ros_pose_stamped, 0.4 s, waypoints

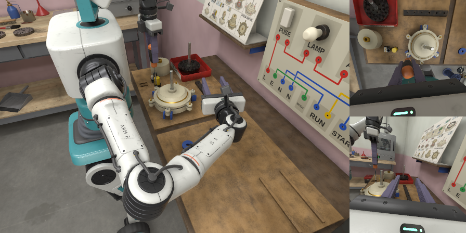R 426 -175 208, 28 96 -6, 96 -28 1, 56. L 277 80 212, 1 0 -100, 14 -99 0, 29. Base. Camera 68 -761 649, 25 70 -67, 94 -35 -2
right_pose: {position: {x: 0.4265, y: -0.1748, z: 0.2084}, orientation: {x: -0.580, y: -0.439, z: -0.551, w: 0.410}}
right_gripper: {position: 0.0555}
left_pose: {position: {x: 0.2767, y: 0.0804, z: 0.2115}, orientation: {x: -0.997, y: -0.071, z: -0.006, w: 0.000}}
left_gripper: {position: 0.0289}
base: {forward: 0.0000, left: 0.0000, turn_left: 0.000}

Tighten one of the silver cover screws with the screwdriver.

right_pose: {position: {x: 0.4266, y: -0.1747, z: 0.2083}, orientation: {x: -0.580, y: -0.439, z: -0.551, w: 0.410}}
left_pose: {position: {x: 0.2760, y: 0.0807, z: 0.2118}, orientation: {x: -0.884, y: -0.468, z: -0.005, w: -0.002}}
left_gripper: {position: 0.0000}
base: {forward: -0.0001, left: 0.0001, turn_left: 0.000}
